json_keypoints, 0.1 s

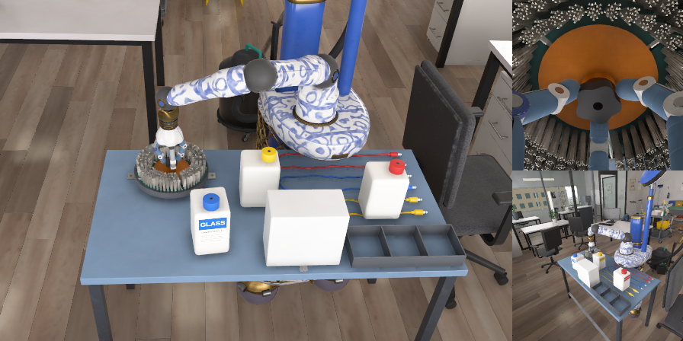R 81 -509 69, -1 1 -100, 51 86 0, 36, tips 0 -26 147, 23 14 147, -21 14 147. Base. Camera 1584 -678 1272, -74 23 -63, 25 97 6
{"arm": {"points": [81.7, -510.1, 189.0, 66.5, -533.2, 68.9, 94.9, -484.9, 69.1], "thumb": [0.0, -25.7, 146.8], "index": [23.3, 13.6, 147.1], "middle": [-21.1, 14.2, 146.7]}, "base": [0.0, 0.0, 0.000]}

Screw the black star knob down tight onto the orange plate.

{"arm": {"points": [81.8, -510.1, 189.7, 69.0, -536.0, 69.6, 92.3, -482.2, 69.8], "thumb": [0.0, -27.2, 146.7], "index": [23.6, 14.3, 146.8], "middle": [-22.2, 14.9, 146.5]}, "base": [0.0, 0.1, 0.000]}
